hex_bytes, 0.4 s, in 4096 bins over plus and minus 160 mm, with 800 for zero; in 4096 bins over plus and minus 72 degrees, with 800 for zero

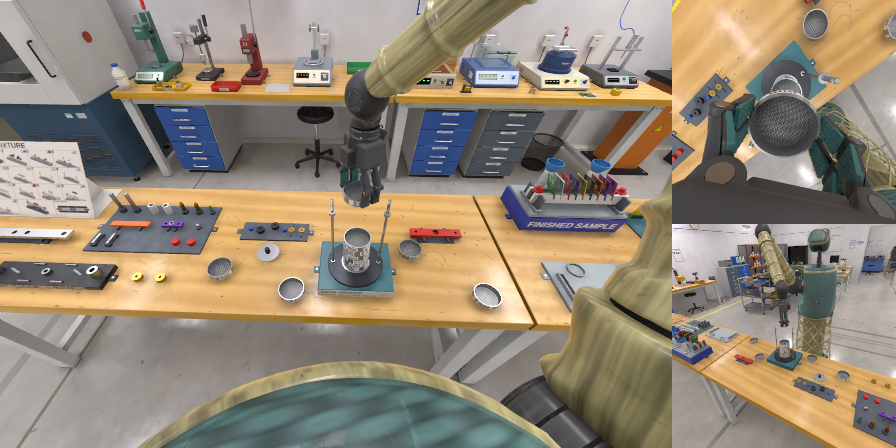R 58 426 528, -1 100 0, 51 0 -86, 79. Base. Head -15 46. Camera 782, 0 72 69, 100 0 0

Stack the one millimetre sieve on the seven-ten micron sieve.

82B83AC70800800800657800800800800800
